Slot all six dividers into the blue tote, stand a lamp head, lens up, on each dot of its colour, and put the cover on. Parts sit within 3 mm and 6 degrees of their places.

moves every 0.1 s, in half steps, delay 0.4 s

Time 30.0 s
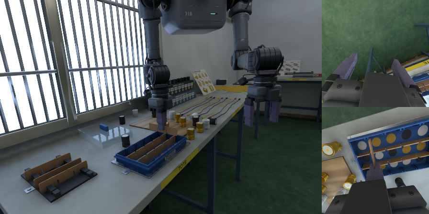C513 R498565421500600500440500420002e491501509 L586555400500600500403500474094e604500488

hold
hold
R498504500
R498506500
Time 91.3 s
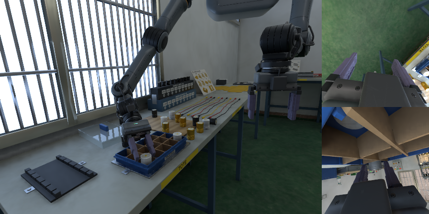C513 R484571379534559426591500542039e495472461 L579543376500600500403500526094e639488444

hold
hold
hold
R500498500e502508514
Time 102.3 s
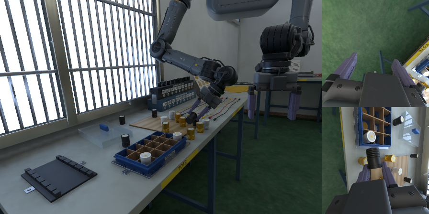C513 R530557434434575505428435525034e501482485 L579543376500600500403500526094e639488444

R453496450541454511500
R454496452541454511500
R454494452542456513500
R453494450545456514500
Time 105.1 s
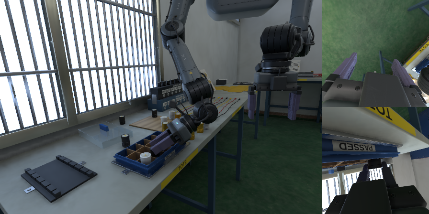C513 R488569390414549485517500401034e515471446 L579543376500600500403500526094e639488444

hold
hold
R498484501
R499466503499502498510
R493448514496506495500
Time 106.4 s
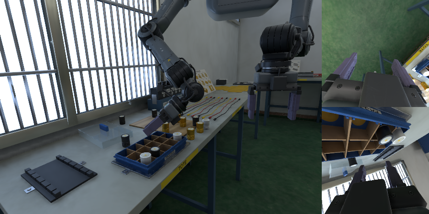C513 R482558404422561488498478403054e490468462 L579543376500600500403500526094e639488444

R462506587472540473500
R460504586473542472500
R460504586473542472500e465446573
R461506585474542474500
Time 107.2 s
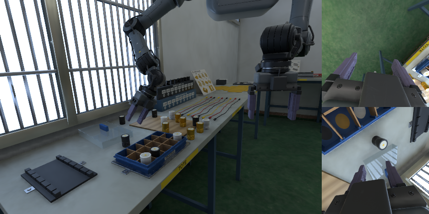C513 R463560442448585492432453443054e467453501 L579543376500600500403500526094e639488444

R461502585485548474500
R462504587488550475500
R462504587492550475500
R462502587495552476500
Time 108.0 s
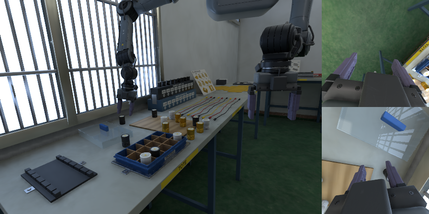C513 R446561481481598498403482519054e458426516 L579543376500600500403500526094e639488444

R485516532498520490500
R496512512
R500504504
hold
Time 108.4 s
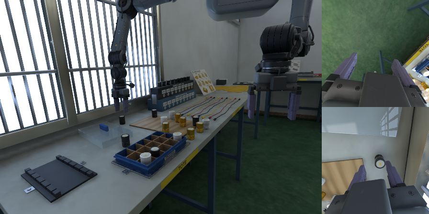C513 R438562498497600500415497553054e457421517 L579543376500600500403500526094e639488444

R500500500
R502502499
R500510500
R500522500
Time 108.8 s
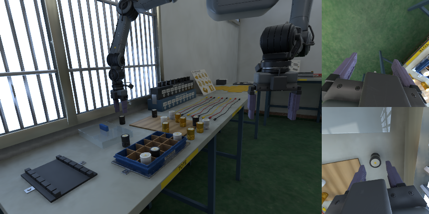C513 R437564501500600500418501558054e458424518 L579543376500600500403500526094e639488444

R502534499
R501538497500500500460
R500528500500500500460
R498516501501500502460
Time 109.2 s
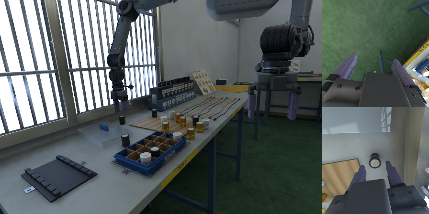C513 R436566501500600500418500557054e458425518 L579543376500600500403500526094e639488444

hold
hold
R500500500500500500460
hold
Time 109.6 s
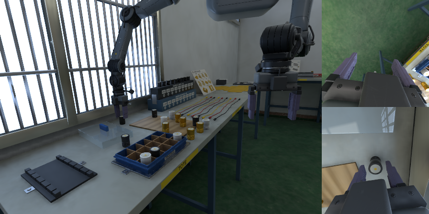C513 R437573501500600500418500557054e461433519 L579543376500600500403500526094e639488444

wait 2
R500484500
R500462500
R500434496
R510420487
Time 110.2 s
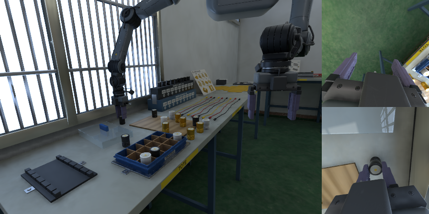C513 R437573501500600500418500557034e461434519 L579543376500600500403500526094e639488444

R532438461
R555468434
R567490421
R565498417
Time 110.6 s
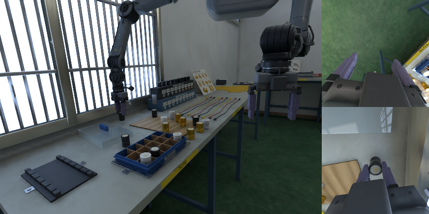C513 R437565501499600500418499557034e458424518 L579543376500600500403500526094e639488444

R565502417
R567504416
R567504416
R565502417
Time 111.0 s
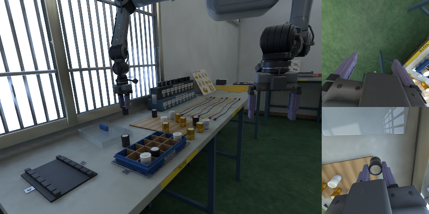C513 R447556488499600500418500557034e456416515 L579543376500600500403500526094e639488444

R566502419
R568502418e516566470
R565502417
R563502418
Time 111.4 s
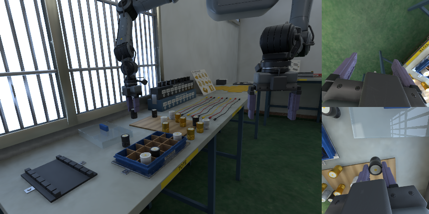C513 R462557470500600500418500558034e458427515 L579543376500600500403500526094e639488444

R565502421
R560502426
R544502443
R529502464
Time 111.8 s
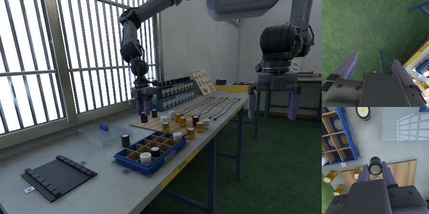C513 R477557452500600500418500557034e462442509 L579543376500600500403500526094e639488444

R514500486
hold
hold
hold
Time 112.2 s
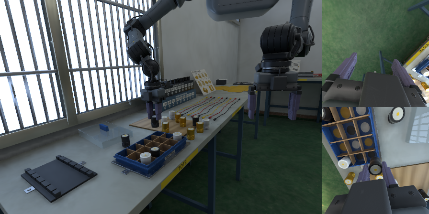C513 R490557436500600500418500557034e468455499 L579543376500600500403500526094e639488444

R501514502
R501530502
R501546502
R500554500
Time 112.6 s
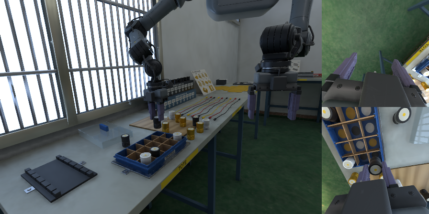C513 R492557434500600500418500557034e469456497 L579543376500600500403500526094e639488444

R499546498
R500534500499500498510
R500522500
R500512500
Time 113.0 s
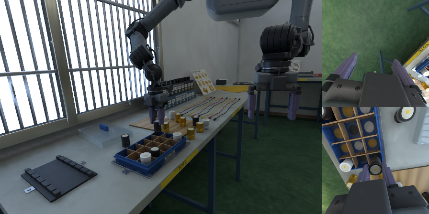C513 R492564434500600500418500557034e471459497 L579543376500600500403500526094e639488444

hold
hold
hold
hold
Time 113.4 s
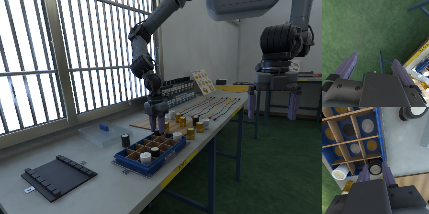C513 R492572434501600500418501557034e474463496 L579543376500600500403500526094e639488444

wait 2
R500486500
R500472504500500500510
R495464530
R495464561
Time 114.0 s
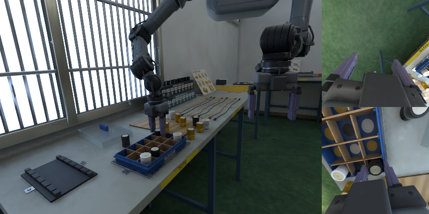C513 R492573434501600500418501557044e474463496 L579543376500600500403500526094e639488444

R494478585
R493492594
R493500598e475440549
R492502601e476436542
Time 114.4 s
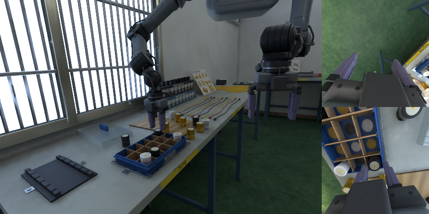C513 R492567437501600500418501558044e471460499 L579542376500600500403500526094e639488444

R491500599
R491500599
R494500600
R493500598
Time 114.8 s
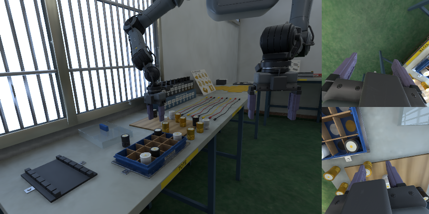C513 R490564457501600500418500558054e465447511 L579543376500600500403500526094e639488444

R491500599
R491500599
R492500601
R494502600
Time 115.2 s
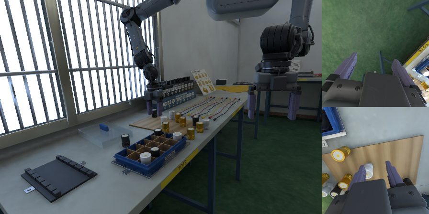C513 R488564479501600500418500558054e461434518 L579543376500600500403500526094e639488444

R492502596
R493500587
R492500566
R495500541
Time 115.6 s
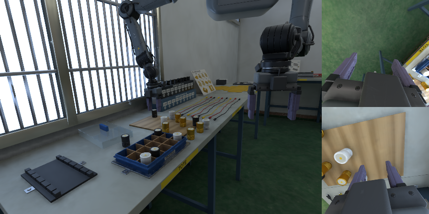C513 R485564502501600500418501557054e459425521 L579543376500600500403500526094e639488444

R499500518
hold
hold
hold
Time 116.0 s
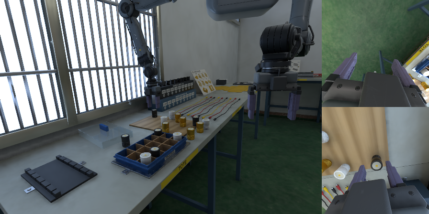C513 R484564520501600500418501557054e459422523 L579543376500600500403500526094e639488444

hold
R502502499
hold
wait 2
R502506495501500502500
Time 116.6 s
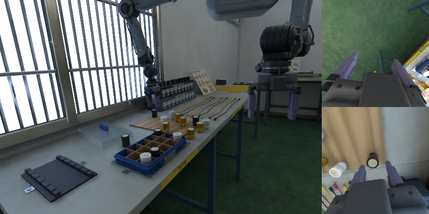C513 R483564523501600500418501557054e459422523 L579543376500600500403500526094e639488444

R503516490
R503526490
R503530492500502500460
R502524495500500500460
R499514498500500500460
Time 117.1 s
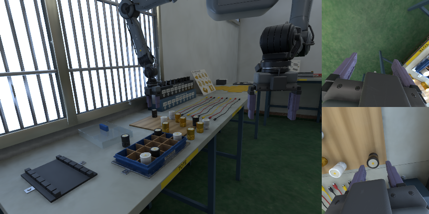C513 R484565522500600500418500557054e460423523 L579543376500600500403500526094e639488444

hold
R501502502500500500460
R501500502500500500490
R501500502500500500490
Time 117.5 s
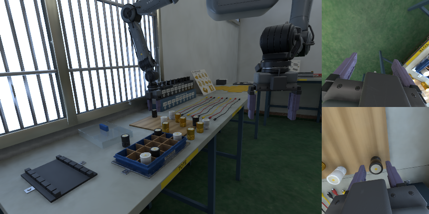C513 R484571520500600500418500558054e462428525 L579543376500600500403500526094e639488444

R500500500500500500490
hold
hold
hold
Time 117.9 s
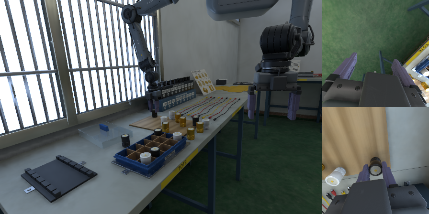C513 R484571521500600500418500558034e462429526 L579543376500600500403500526094e639488444

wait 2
R500486500
R502466499
R501442493500498500500
R502426480500492500500
R508444447500482500500
R515474416500474500500
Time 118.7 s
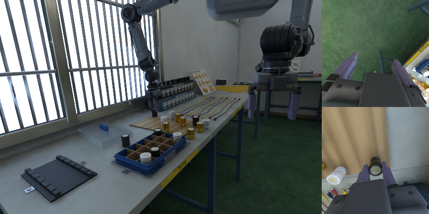C513 R484569521500600500418500558034e461428525 L579543376500600500403500526094e639488444

R520494401500470500500
R517500400499468498500
R517502400499468498500
R517502400500468500500
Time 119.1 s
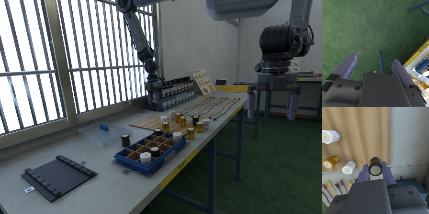C513 R486557512500600500413500550034e457416519 L579543376500600500403500526094e639487444

R518502402500468500500
R517502400500468500500
R517502400500468500500
R517502400501468502500
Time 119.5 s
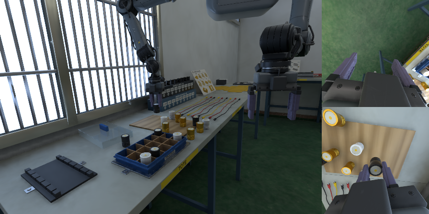C513 R490557490500600500404500527034e458421519 L579543376500600500403500526094e639488444

R518502402501468502500
R518502402500468500500
R518502402500468500500e522562439
R517502400500468500500
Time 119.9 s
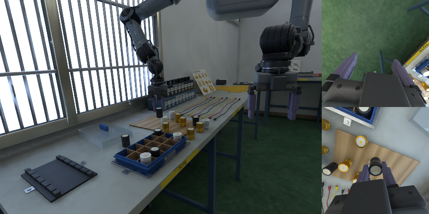C513 R494557468500600500400500502034e461435517 L579543376500600500403500526094e639488444

R516502403500470500500
R516502411500472500500
R512500435500480500500
R509500459498488501500
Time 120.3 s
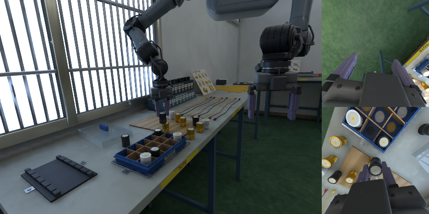C513 R499558446500600500403500477034e466451506 L579543376500600500403500526094e639488444

R504500483498494501500
R500500496500498500500
hold
hold
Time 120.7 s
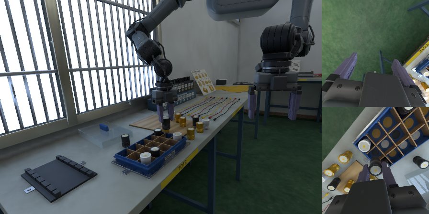C513 R502558428500600500408500460034e472460492 L579542376500600500403500526094e639488444

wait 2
R498500501
hold
R499500503
hold
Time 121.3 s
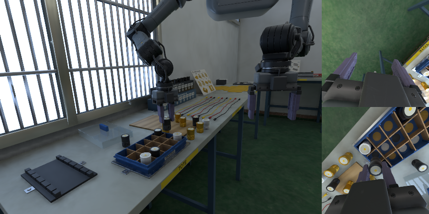C513 R502558427500600500409500458034e473461490 L579543376500600500403500526094e639488444

R500500500
hold
R499506498
R499518498
R502534499
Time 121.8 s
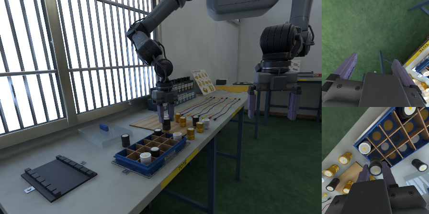C513 R502558427500600500409500458034e473461490 L579543376500600500403500526094e639488444

R502550499
R500552500
R500540500
R500526500498500501510
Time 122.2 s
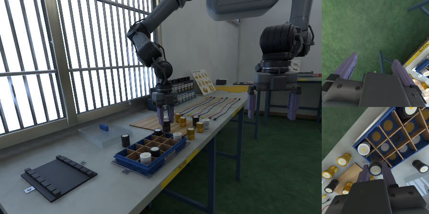C513 R502561427500600500409500458034e474462490 L579543376500600500403500526094e639488444

R500514500
R500508500
hold
hold
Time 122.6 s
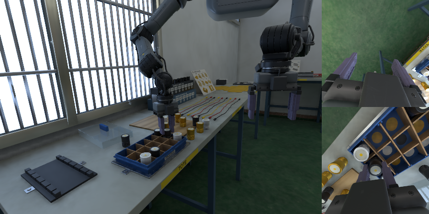C513 R502571427500600500409500458034e477465489 L579543376500600500403500526094e639488444

hold
hold
hold
R500486500
